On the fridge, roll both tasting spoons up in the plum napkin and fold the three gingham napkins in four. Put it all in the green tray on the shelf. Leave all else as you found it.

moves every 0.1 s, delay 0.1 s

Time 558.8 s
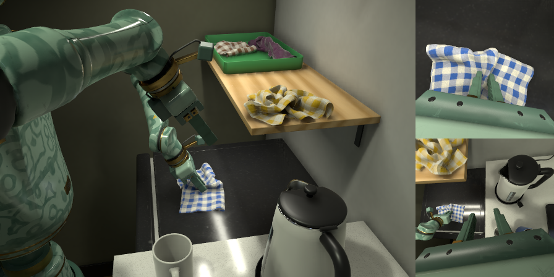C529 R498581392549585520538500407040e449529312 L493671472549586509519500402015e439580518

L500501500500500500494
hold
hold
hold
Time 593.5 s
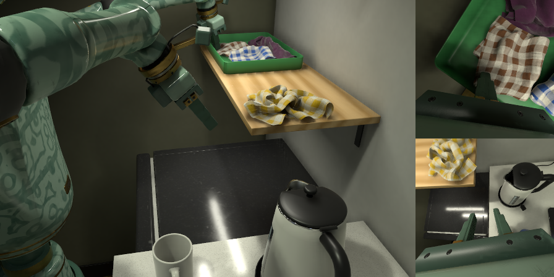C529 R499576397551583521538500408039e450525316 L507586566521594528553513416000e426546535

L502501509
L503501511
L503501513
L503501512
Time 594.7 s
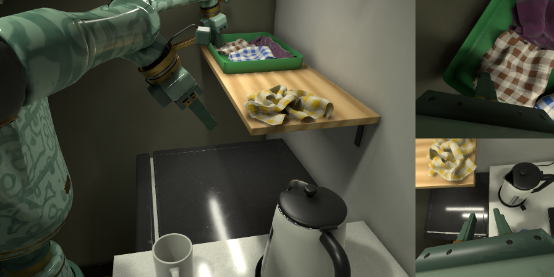C529 R499576397551583521538500408039e450525316 L509586573521594528553513416000e434547526

L500481499500500499510
L499472494501501498506
L497469490501503497508
L496469485501505494500e471483527
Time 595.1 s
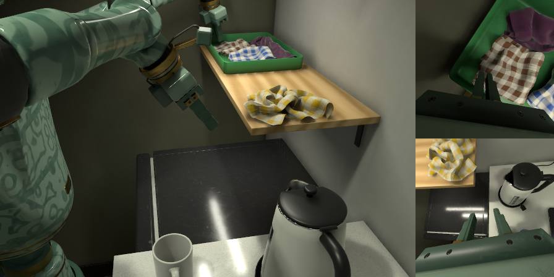C529 R499576397551583521538500408039e450525316 L509576571524593528552512416006e432542527

L497471478501508491500e464485531
L496474471500510490504
L498474467500511490500
L499477464500511490503
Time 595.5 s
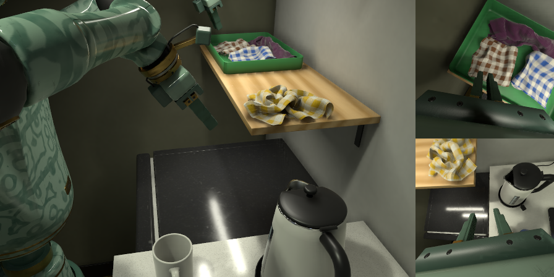C529 R499576397551583521538500408039e450526316 L508565560539588525542507410010e418538538

L502479462500510491500
L503481461499509492500
L504486463499507493500
L504489467499506494503
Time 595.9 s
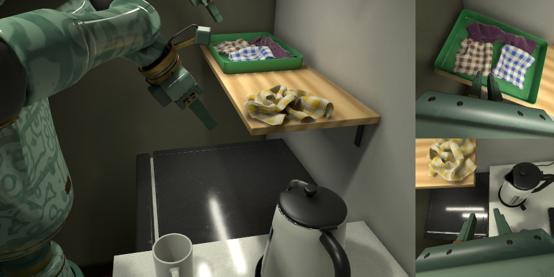C529 R499576397551583521538500408039e450526316 L509557545553583519531502405013e413537541

L503493474499505496500
L502495482499503498500
L501498491
hold
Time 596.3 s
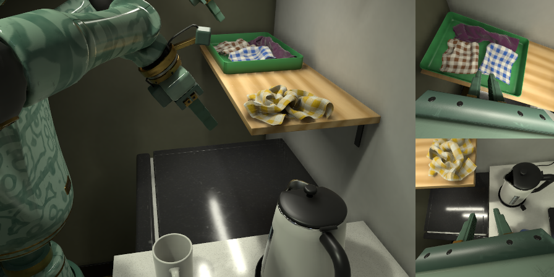C529 R499576397551583521538500408039e450526316 L510555537557581516527500404016e413536541

L500500500
hold
L501499497500501499500
L504499487500503498500e500497499
L507500476501504497504
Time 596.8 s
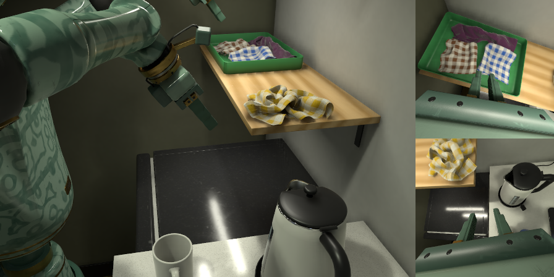C529 R499576397551583521538500408039e450526316 L511555535558580515525500403016e413536541

L512500464501506496500
L516502457501507495503
L518502454501507494500
L518503455501506495500
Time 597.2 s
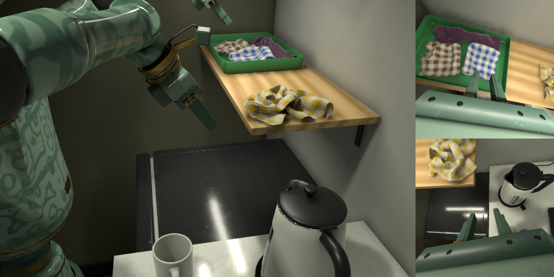C529 R499576397551583521538500408039e450525316 L517556518564576511516500401023e418536538

L518503456500506495500e518498485
L519504455500506496505e518498483
L519505456501506496500e519500482
L520506456501506496500e521502480
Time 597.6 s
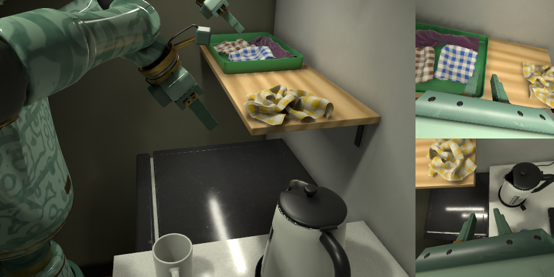C529 R499576397551583521538500408039e450525316 L525558500569572506508500400028e426535530

L522506457500506496500e521503478
L523507458500506496505
L524509458500506496500
L525510459500505497500
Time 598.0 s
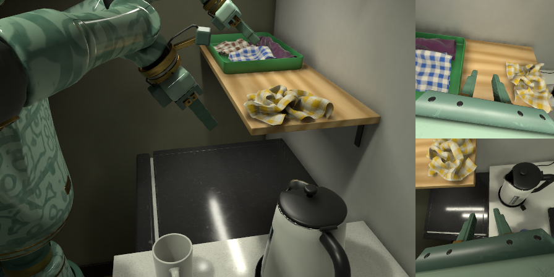C529 R499576397551583521538500408039e450526316 L534561482573568500499500400033e435537520

L525512461500504498500
L525514463500503498503
L526516467
L525519471
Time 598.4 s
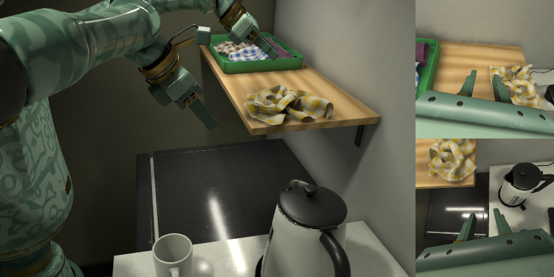C529 R499576397551583521538500408039e450526316 L545567466574567497495500400036e444542505

L524521476
L521520481
L516516488
L510511492
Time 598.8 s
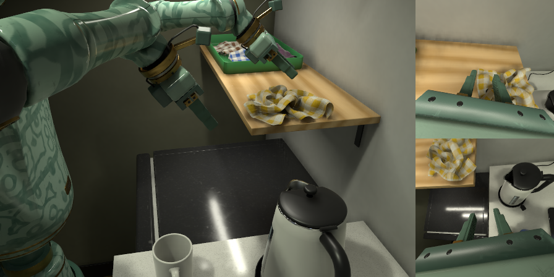C529 R499576397551583521538500408039e450526316 L554575457574567497495500400036e449547491

L505505497
hold
hold
L502503501
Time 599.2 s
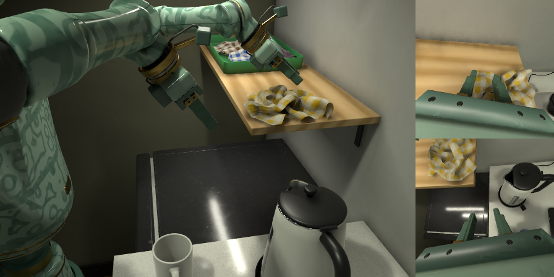C529 R499576397551583521538500408039e450526316 L555577456575566497495500400036e449549489

L505507501
L507512500
L508514500
L506514500
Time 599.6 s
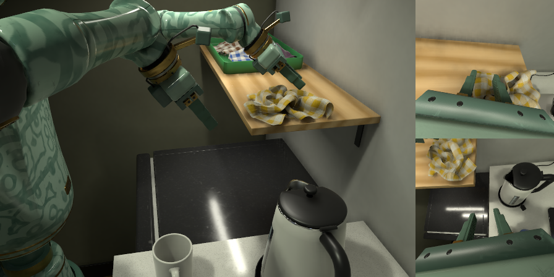C529 R499576397551583521538500408039e450526316 L558581456575567497495500400036e450552485

L503513500
L502510501
L501508501
L500504500
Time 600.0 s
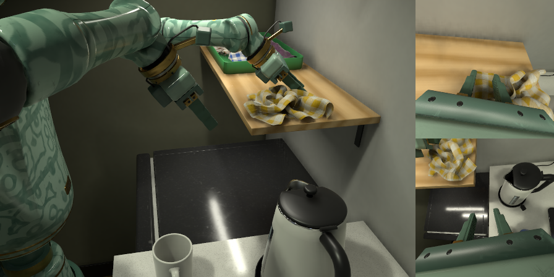C529 R499576397551583521538500408039e450526316 L559586457575567497495500400036e451554484

hold
hold
L500500500499500500492
hold
L499500500500500500500
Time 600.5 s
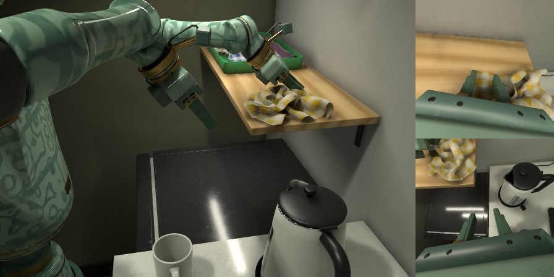C529 R499576397551583521538500408039e450526316 L559586457575566496495500400028e451555484

hold
hold
hold
L500500500500500500493
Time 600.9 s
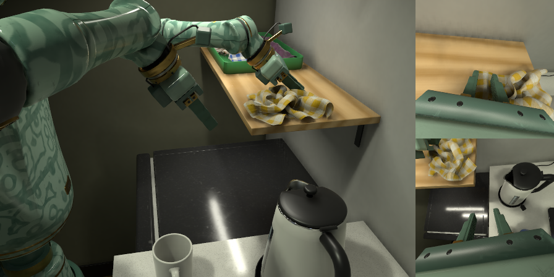C529 R499576397551583521538500408039e450526316 L559586457575566497495500400028e451555485

hold
hold
L499500500
L499500500500500500493
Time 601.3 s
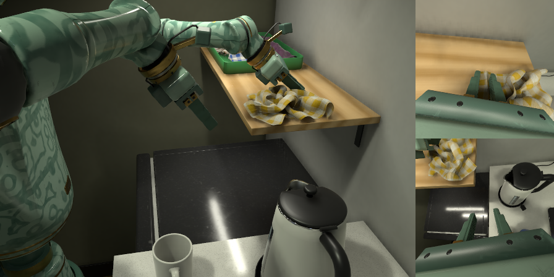C529 R499576397551583521538500408039e450526316 L559586457575566497495500400021e451555485

hold
hold
hold
L500500500500500500495
hold
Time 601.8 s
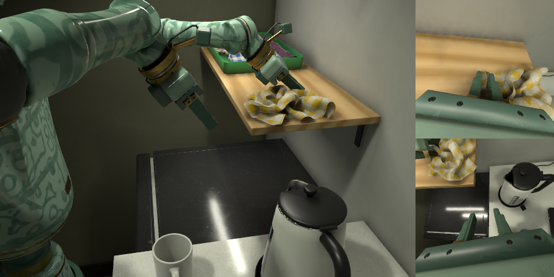C529 R499576397551583521538500408039e450526316 L559586457575566497495500400009e451555485

hold
L499500500
L499500500500500500497
hold
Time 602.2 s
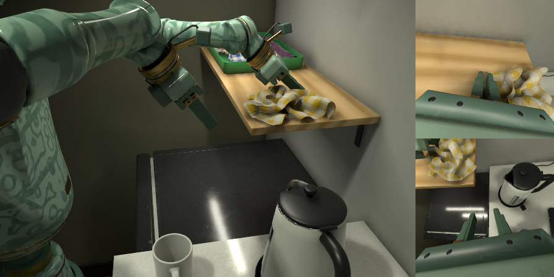C529 R499576397551583521538500408039e450526316 L559586456575566497495500400003e451554485

L500500500500500500506
L500500500500500501495
hold
L499500500500500500500
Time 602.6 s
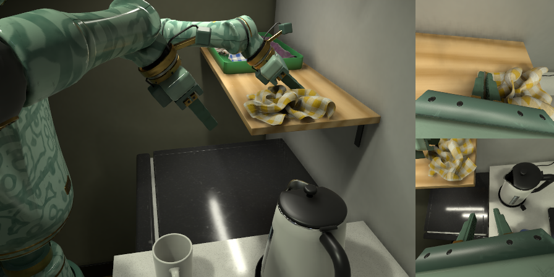C529 R499576397551583521538500408039e450526316 L559586457575566497495500400002e451555484

hold
hold
hold
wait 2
L498491500e498491501
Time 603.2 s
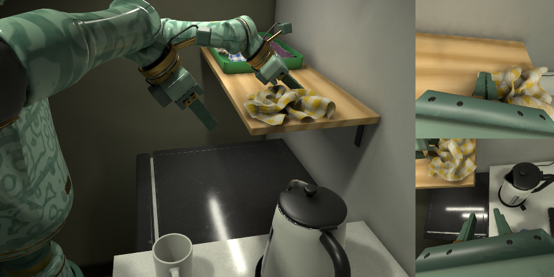C529 R499576397551583521538500408039e450526316 L559586456575566497495500400002e451555485

L496481500
L493469501
L490464501500499501500
L488460502500498501500
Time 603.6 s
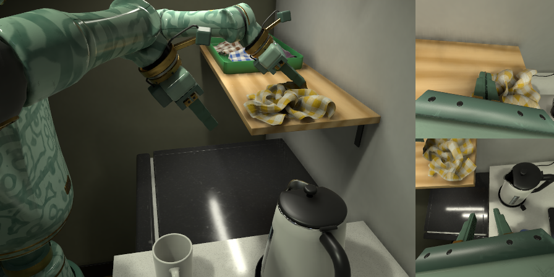C529 R499576397551583521538500408039e450526316 L557575457575566497496500400002e450548486

L486461502500497502500
L484462503500496502500
L483463504500496502500
L482463505500496501500
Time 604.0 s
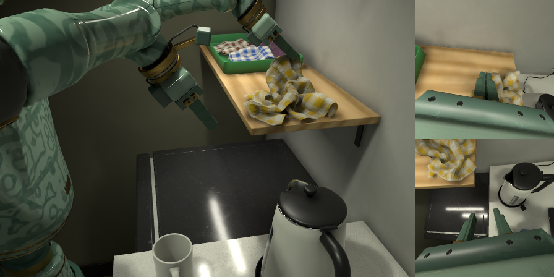C529 R499576397551583521538500408039e450526316 L551559458573568501501500400002e447539488

L481463505500496501500
L480464504500496501500e490476504
L479466504500495501500
L480469504500495501500
